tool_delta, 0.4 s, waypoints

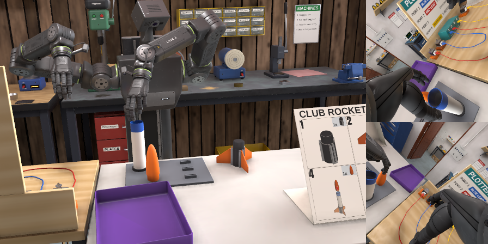R -380 247 1188, 0 100 0, 22 0 -98, 81, tips 13 -10 103, 18 89 104, 3 90 105, -11 90 102, -24 88 86. L -168 328 1187, 0 100 0, 21 0 98, 64, tips 12 -1 105, 20 -77 106, 5 -78 106, -8 -34 55, -18 -34 49. Base. Camera 533, -1 29 96, 100 3 0

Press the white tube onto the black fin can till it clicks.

R500500500500500500500t500500500i500500500m500500500r500500500 L499500537500500500499t500499500i500500500m500500500r500501500l500500500 B500500500
